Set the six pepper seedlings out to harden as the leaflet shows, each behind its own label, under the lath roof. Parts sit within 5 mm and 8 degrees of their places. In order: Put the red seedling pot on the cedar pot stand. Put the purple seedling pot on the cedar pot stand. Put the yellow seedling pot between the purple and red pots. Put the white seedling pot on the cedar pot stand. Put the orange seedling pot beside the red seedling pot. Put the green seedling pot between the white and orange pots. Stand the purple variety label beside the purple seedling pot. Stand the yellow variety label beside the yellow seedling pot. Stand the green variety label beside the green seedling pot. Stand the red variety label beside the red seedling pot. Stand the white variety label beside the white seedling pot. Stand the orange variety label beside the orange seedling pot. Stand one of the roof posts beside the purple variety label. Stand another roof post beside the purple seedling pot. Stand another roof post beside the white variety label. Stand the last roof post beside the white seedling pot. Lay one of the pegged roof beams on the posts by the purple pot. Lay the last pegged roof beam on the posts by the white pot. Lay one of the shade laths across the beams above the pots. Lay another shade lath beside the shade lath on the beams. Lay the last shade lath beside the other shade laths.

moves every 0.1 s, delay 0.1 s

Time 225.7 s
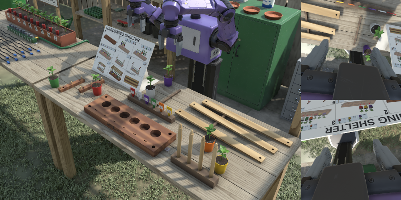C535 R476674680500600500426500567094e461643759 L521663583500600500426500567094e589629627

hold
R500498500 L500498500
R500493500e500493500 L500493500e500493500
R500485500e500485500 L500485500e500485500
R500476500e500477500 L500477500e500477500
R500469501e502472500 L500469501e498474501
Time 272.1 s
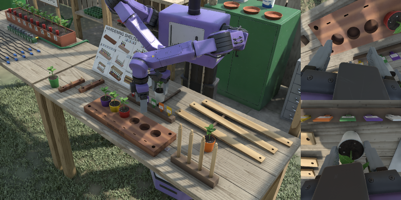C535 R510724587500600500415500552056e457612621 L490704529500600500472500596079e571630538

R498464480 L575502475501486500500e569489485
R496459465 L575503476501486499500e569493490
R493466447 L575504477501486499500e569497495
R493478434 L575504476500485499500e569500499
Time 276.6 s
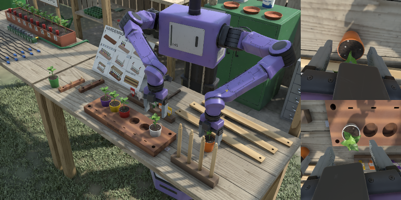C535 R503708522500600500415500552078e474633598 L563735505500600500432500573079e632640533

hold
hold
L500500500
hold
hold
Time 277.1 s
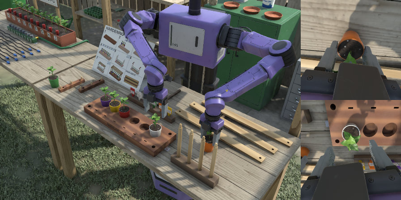C535 R503708522500600500415500552078e474633598 L563735505500600500432500573057e632640533

R493491505 L500489501
R484483512500499500500 L498477503500502500500
R467480525e466478524 L489462510499506500500e506488506
R453484538500498500500e453478535 L478454521500511500500e499484503
R441492548500497500500e445481544 L463455534500515500500e486481499
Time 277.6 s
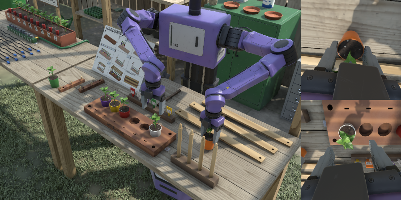C535 R499705525500600500414500552078e470629602 L563729506500600500433500574057e633638534

R435497552e446485549 L452463544500518500500e472477495
R434501553501497500500e449491552 L445474550500520500500e459478492
R434502552501497500500e453495555 L442482552500522500500e450480492
R435502552501497500500e457500557 L439486550500523500500e443483493
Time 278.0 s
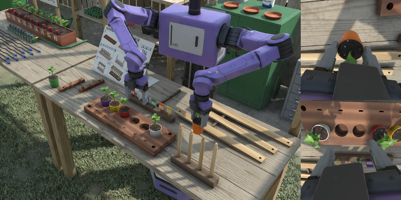C535 R479703540500600499413500549078e452624617 L549716518500600499448500586057e626632533

R435502552501497500500e462503559 L436488547500523500500e437487495
R434502552501496500500e466507560 L432488541500524500500e433491498
R434502552501496500500e470510560 L428488536501524500500e430496501
R433502552501496500500e475513561 L425488529501524500500e429502505
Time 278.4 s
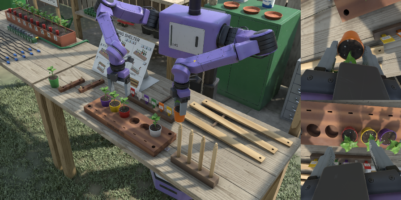C535 R458703557500600499411500546078e439624636 L528712533500600499472501596057e607627531

R434502552501497500500e479516560 L423488523501523501500e429507509
R434502553501497500500e484518559 L421491517500523501500e429513514
R435502553501496501500e488520557 L421496514500522501500e430519518
R434502552500496501500e492522554 L426508511500521501500e433527521
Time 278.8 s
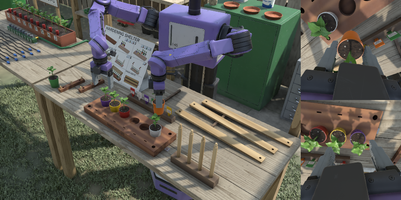C535 R436704574500600500409500542078e431629655 L504708542501600500499500600057e583628533

R434503552500496501500e496523550 L434521509500519501500e441533522
R433503552501496500500e498524545 L452533506500515501500e454535519
R434502553501496500500 L468539503500512501500e470534513
R434502552 L485536500500508501500
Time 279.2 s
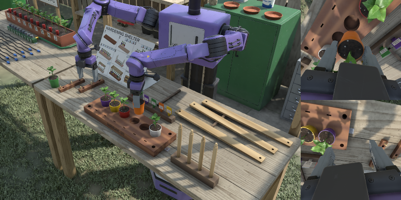C535 R415704590500600499408501538078e428636673 L481713546501600500521500598057e562637540

R435501552501497501500 L494529498499506501500
R434502552501497501500 L498517498
R434502553501496501500
R433502553 L500503500500500501500
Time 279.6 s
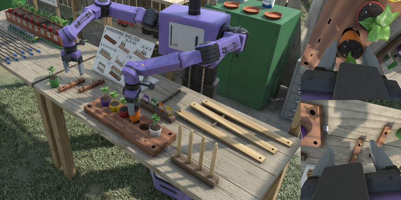C535 R393705607500600499406501535078e429643683 L477723546501600500529500596057e558645542

R434502553501497501500
R435502552501497501500
R437503550
R444507545500498501500
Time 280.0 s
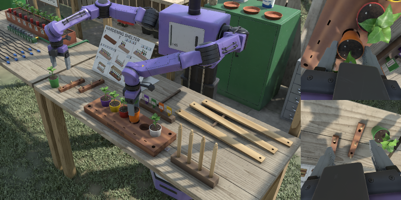C535 R372706623501600500405501531078e429645684 L477724546500600500529500596057e558645542

R452511538500498501500 L500499499
R466515527
R478517517
R489513508
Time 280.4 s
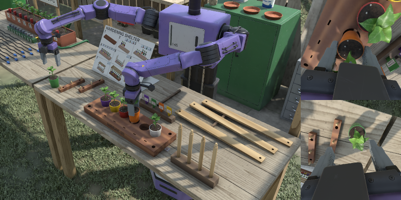C535 R355709636501600499404501529078e428645678 L477724546500600500529500596057e558645542

hold
hold
hold
L501506501
L500512502
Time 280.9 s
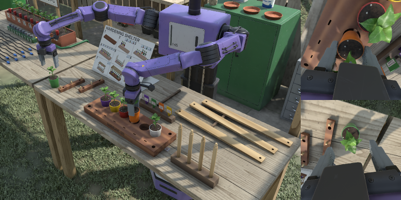C535 R352712638500600500404500529078e427646675 L477724545500600500529500596057e558645542

L500518502
L500518501
L500516500
L501512500
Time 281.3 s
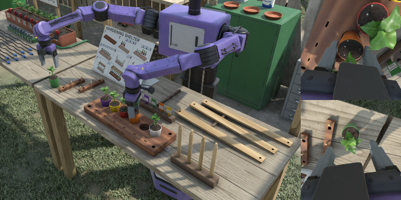C535 R352712638500600500404500529078e427646675 L477728546500600500529500596057e557647543

L500508500
hold
hold
hold
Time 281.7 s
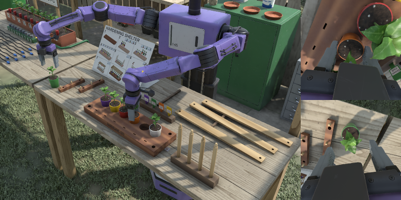C535 R352712638500600500404500529078e427646675 L477732546500600500529500596057e556649543

R500509500 L501501500500500500522
R501519501e498510500
R501534501e498513497
R501542501 L500498500
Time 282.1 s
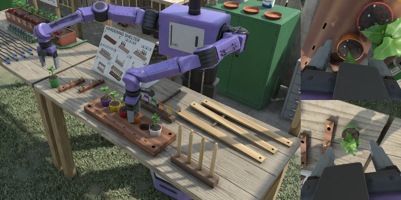C535 R353716638500600500404500529078e427646675 L477732546500600500529500596079e556649543

R500543501 L500490500e502499498
R500539501 L500481500e503493498
R500530500 L500468499e505485498
R500521500 L500458500e505478499
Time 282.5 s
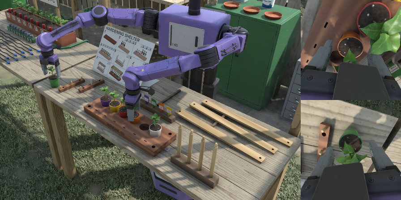C535 R353730639500600500404500529078e426651673 L477729546500600500529500596079e557648542

R500513500 L501454500
R500507500 L501455501
L500463500
L500473500
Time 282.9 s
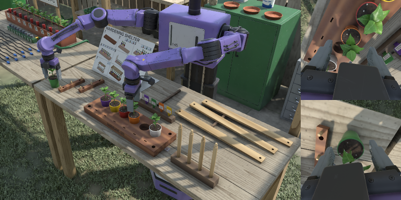C535 R353734639500600500404500528078e426653670 L477714546500600500529501596079e559641542

L500484500
hold
hold
R501500500500500500476
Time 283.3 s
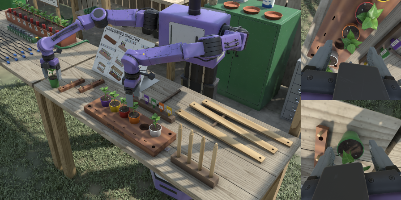C535 R352734639500600500404500528078e426654670 L477709546500600500529500596079e560637543

hold
hold
hold
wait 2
R501488500 L509495496
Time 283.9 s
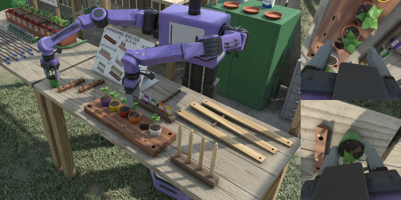C535 R353734639500600500404500528057e426653671 L477709546500600500529500596079e560637543

R503475498500499500500 L520488492e520492488
R514459489500498500500 L536478486e536484481
R528450479500497500500 L550471482e549479478
R543450467500496500500 L559465478e558475479
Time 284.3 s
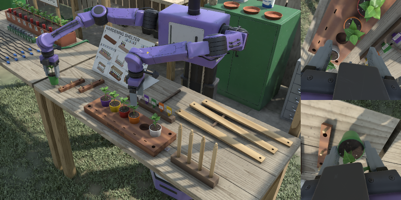C535 R354727637500600500404500527057e427651674 L484705543500600499529501596079e565634540

R553455460500495500500 L564463476e563477482
R559464454500495500500 L564462476e565479487
R562470451500495500500 L564463475e566482492
R564475450500495499500 L564462476e565485496
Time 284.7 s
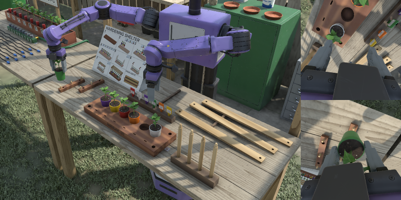C535 R371712624499600500403499522057e429647684 L504692536499600499529501596079e585627533

R565476450501494499500 L564463476e564489500
R566477450500494499500 L563463476e561492504
R566477450500493499500 L560465477e557495507
R566478450500494499500 L553469480e548497508
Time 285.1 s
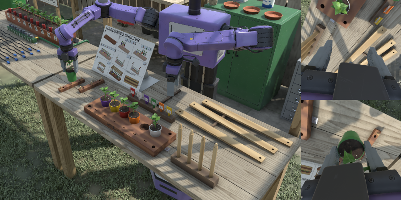C535 R392705608499600500401499516057e429644684 L524680528499600499529501596079e606623533

R566478450500493499500 L545474484e539499508
R566478450500494499500 L534481487
R566479450500493499500 L524486490
R566478450500493499500e504471458 L514492494
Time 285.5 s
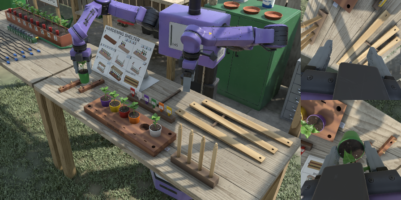C535 R413697592499600500400499509057e429637676 L539672523499600500529501596079e621622536

R565478449500493499500e506473454
R565478449500493499500e510473451
R565479449500494499500e514474448
R566479449499494499500e518475446
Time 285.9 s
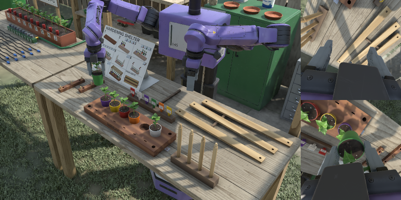C535 R434690576499600501400499501057e431628662 L541671522500600500529500596079e624622536

R567478450499494499500e522477445
R567478450499493500500e527478445
R567479449500493499500e531482443
R567483449500493499500e535487442
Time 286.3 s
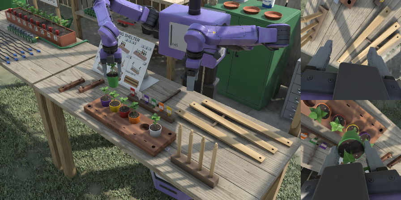C535 R456683560499600500400499494057e438619644 L541671522500600500529500596079e624622536

R567490448500494499500e538493442
R566506450499494499500e538502443
R562522453499494499500e537512446
R551545461499494499500e529523452
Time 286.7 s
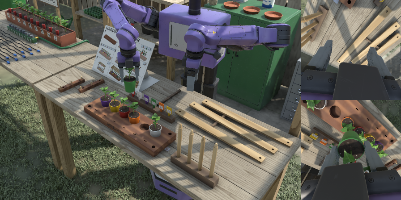C535 R477681544499600501401499487057e450616626 L541671522500600500529500596079e624622536

R538562471499494499500e520531460
R524574482499495499500e509536470
R513578491499495499500e503538477
R506573496499496500500e500536483
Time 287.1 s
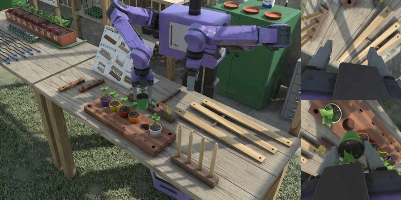C535 R489700535499600500402500481057e458624611 L541671522500600500529500596079e624622536

R503564499
R502550500499498500500
R501537500500498499500
R500522500
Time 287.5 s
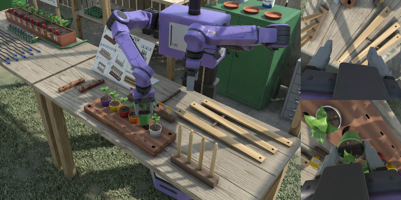C535 R490720534499600500403499478057e458635607 L541671522500600500529500596079e624622536

hold
hold
hold
hold
hold
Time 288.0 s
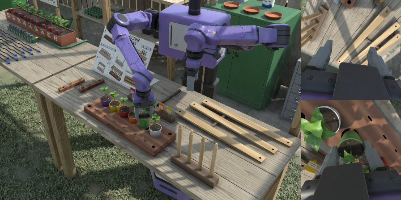C535 R490724534500600500403500477057e458638605 L541671522500600500529500596079e624622536

R501505500
R501511499
R501517499
R501518499
R500516500
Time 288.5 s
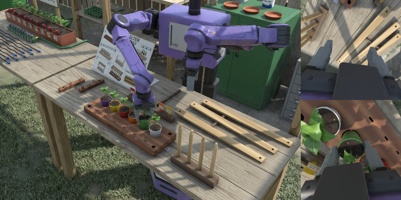C535 R490727534500600500403500477057e459639605 L541671522500600500529500596079e624622536

R500512500e499509499
R500507500
hold
R500501501
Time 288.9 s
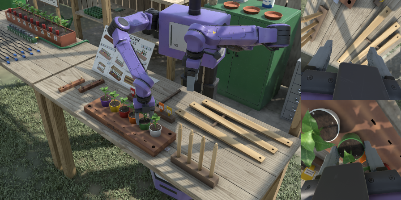C535 R490731534500600500403500477057e459642604 L541671522500600500529500596079e624622536

hold
hold
hold
R500501500500500500521
hold
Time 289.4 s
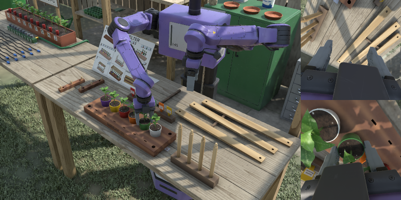C535 R490732534500600500403500477057e459642604 L541671522500600500529500596079e624622536

hold
hold
R500494500
R500486501
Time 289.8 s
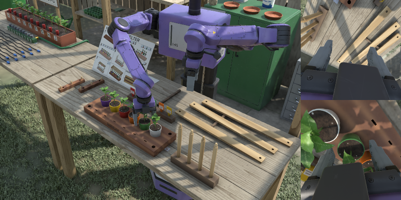C535 R490732534500600500403500477078e459642604 L541671522500600500529500596079e624622536

R500476500
R500470501
R500461500e498480507
R500450500e498476509
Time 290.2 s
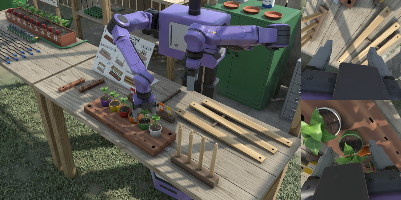C535 R490725534500600500403500477078e459639605 L541671522500600500529500596079e624622536

R501447511500497500460e492472516
R501452530500491500460e482469527
R502467553500484500462e472472538
R502483569500479500500e466479545
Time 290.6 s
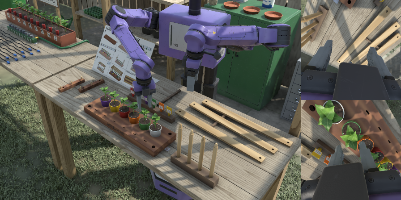C535 R491709539500600499404500472024e456630610 L541671522500600500529500596079e624622536

R503497577501476500500e465487548
R503505579501474500500e466494548
R503512576501474500500e470501544
R504518570501476500500e473506540
